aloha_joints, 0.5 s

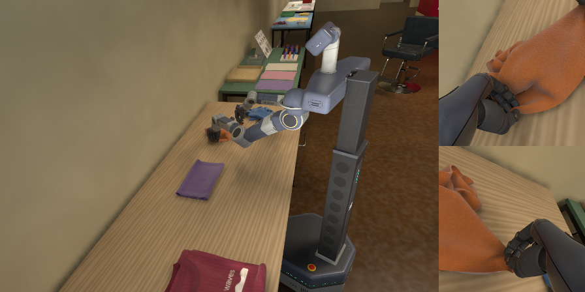R joints 21 51 -56 63 16 -68 44, 661 -169 882, 0 0 -100, 97 -23 0, 0, tips 16 45 122, 21 54 125, 4 55 125, -12 50 122, -27 52 109. L joints 6 60 -58 35 51 -45 -6, 695 54 840, 0 0 -100, -88 47 0, 0, tips 16 -41 122, 21 -57 125, 4 -56 124, -12 -54 122, -28 -56 109. Torso joints 619. Base. Camera -381 1224 1801, 57 -63 -54, -77 -63 -9
[0.106, 1.042, -1.010, 0.615, 0.895, -0.777, -0.106, 0.00, 0.016, -0.041, 0.122, 0.021, -0.057, 0.125, 0.004, -0.056, 0.124, -0.012, -0.054, 0.122, -0.028, -0.056, 0.109, 0.361, 0.893, -0.971, 1.104, 0.273, -1.191, 0.768, 0.00, 0.016, 0.045, 0.122, 0.021, 0.054, 0.125, 0.004, 0.055, 0.125, -0.012, 0.050, 0.122, -0.027, 0.052, 0.109, 0.619, 0.000, 0.000, 0.000]

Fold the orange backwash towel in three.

[0.187, 1.071, -1.050, 0.802, 0.807, -0.866, 0.089, 0.00, 0.017, -0.054, 0.117, 0.020, -0.047, 0.122, 0.004, -0.052, 0.123, -0.012, -0.052, 0.122, -0.028, -0.054, 0.109, 0.383, 0.916, -0.992, 1.143, 0.277, -1.192, 0.765, 0.00, 0.017, 0.057, 0.117, 0.020, 0.046, 0.122, 0.004, 0.051, 0.123, -0.012, 0.050, 0.122, -0.027, 0.052, 0.109, 0.620, 0.000, 0.000, 0.000]
